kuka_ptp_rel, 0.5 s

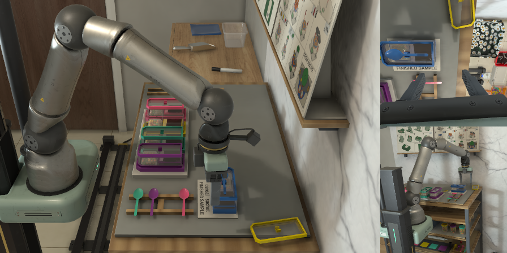R joints 28 22 1 93 0 66 -32, 501 -238 117, 0 0 -100, 9 -100 -1, 73. Torso joints 417. Base. Camera 457 -1049 799, -1 85 -53, 100 1 0

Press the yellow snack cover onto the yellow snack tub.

PTP_REL {A1 -1.54, A2 15.33, A3 1.24, A4 -25.07, A5 -0.10, A6 7.34, A7 -1.34}
